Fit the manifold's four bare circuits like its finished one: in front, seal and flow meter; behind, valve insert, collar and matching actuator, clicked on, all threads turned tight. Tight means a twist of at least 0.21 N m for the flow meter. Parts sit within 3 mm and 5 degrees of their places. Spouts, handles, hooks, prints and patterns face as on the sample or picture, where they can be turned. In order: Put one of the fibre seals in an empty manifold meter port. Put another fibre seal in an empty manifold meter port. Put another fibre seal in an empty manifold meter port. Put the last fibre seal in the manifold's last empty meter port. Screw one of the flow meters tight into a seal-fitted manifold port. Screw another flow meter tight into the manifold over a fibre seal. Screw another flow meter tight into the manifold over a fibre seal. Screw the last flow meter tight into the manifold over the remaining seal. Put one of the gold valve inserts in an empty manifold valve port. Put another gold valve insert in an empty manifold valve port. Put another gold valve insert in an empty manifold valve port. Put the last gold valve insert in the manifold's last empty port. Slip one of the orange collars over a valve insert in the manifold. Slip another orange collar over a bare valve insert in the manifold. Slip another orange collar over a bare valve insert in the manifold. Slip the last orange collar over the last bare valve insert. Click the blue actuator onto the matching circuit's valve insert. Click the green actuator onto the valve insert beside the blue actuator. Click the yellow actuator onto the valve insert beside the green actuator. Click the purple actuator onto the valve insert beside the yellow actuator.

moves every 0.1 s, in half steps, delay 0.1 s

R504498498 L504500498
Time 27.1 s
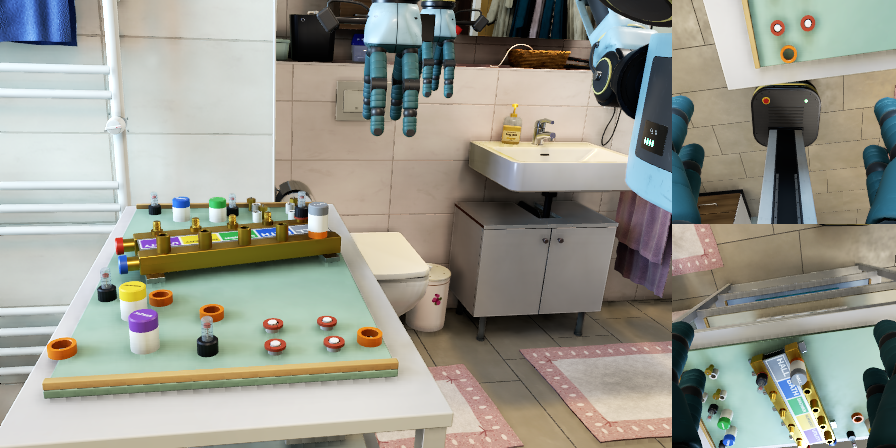C518 R546525528500600500503500400112t519434631i519566631m481566631r481434631e619467551 L518527437500600500497500600112t519566631i519434631m481434631r481566631e567485379

R504504498 L504504498
R504518498e496518500 L504518498e499520502
R501536498e496536500 L502536497e499538502
R501554498e496550500 L501554498e499554502
R501560498e496554500 L501560498e497558501
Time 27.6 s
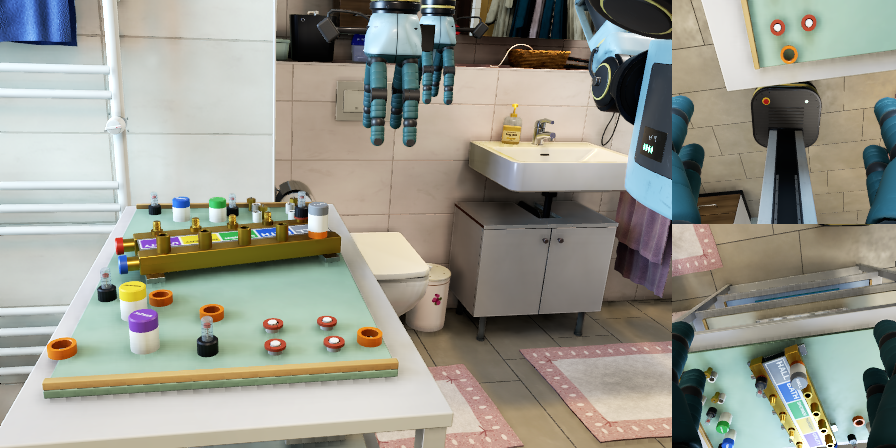C518 R546529528500600500503500400112t519434631i519566631m481566631r481434631e619470551 L519531437500600500497500600112t519566631i519434631m481434631r481566631e567487379

R504558498e497554501 L503558499e497556501
R504552498e497552501 L504552498e500554500
R504540498e498550499 L504542498e501550503
R504524498e498538496 L504526498e501538505
hold
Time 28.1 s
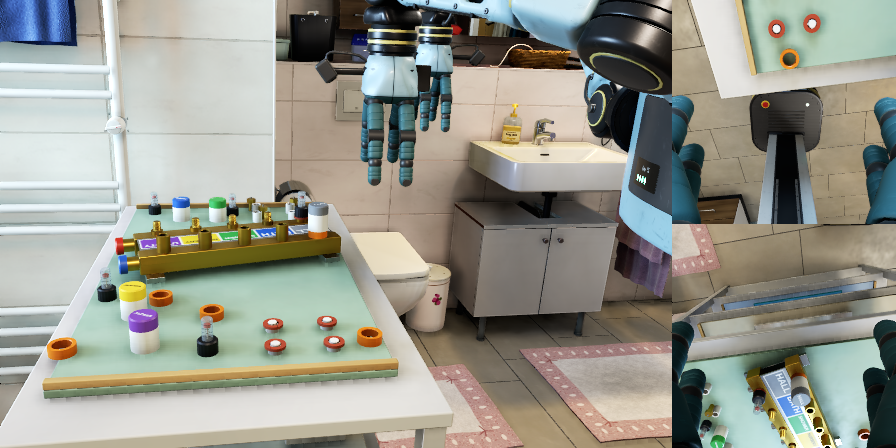C518 R546540528500600500503500400112t519434631i519566631m481566631r481434631e619481551 L518543437500600500497500600112t519566631i519434631m481434631r481566631e567498379

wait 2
L502500497
R501500498
hold
B502498503
B507490515
